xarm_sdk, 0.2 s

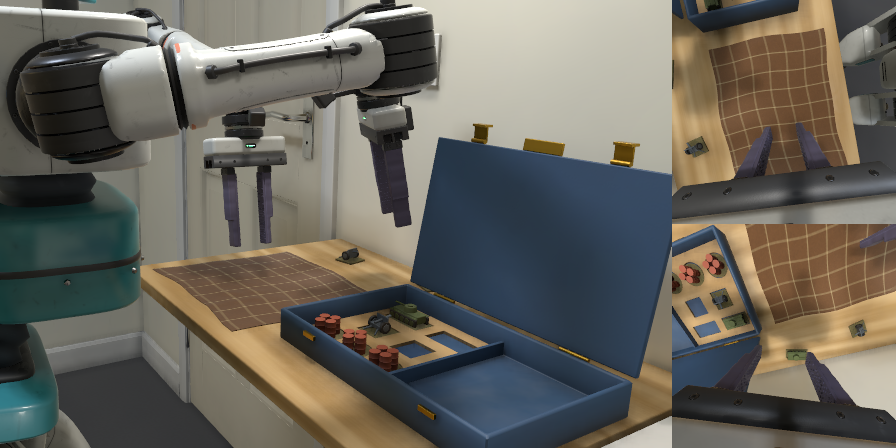R 536 -51 139, 20 -6 -98, 35 94 1, 80. L 365 120 72, 0 -16 -99, -100 -2 0, 44. Base. Camera -64 -913 364, 48 84 -23, 87 -49 3
right.set_servo_cartesian([536.5, -51.0, 138.5, 179.6, 11.9, 159.5])
right.set_gripper_position(528)
left.set_servo_cartesian([365.5, 120.2, 71.8, 179.9, -9.4, -88.7])
left.set_gripper_position(290)
base.move(0.0, 0.0, 0.0)

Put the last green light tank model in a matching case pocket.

right.set_servo_cartesian([578.1, -37.9, 114.4, 179.6, 13.7, 164.0])
left.set_servo_cartesian([366.6, 170.0, 71.9, 179.7, -3.9, -87.7])
base.move(0.1, -0.1, 0.0)
